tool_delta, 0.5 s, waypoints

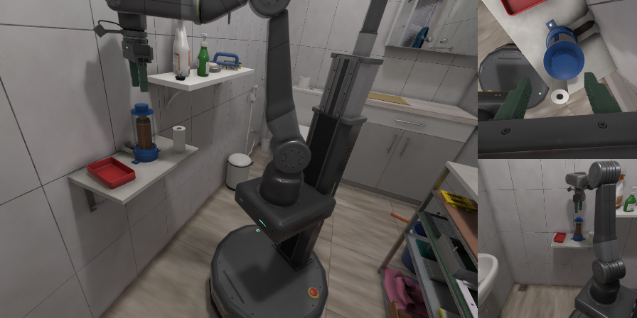R -296 178 737, 0 100 0, -63 0 77, 64. Base. Camera 443, 5 49 87, 99 -11 0

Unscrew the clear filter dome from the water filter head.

R496511571500500531500
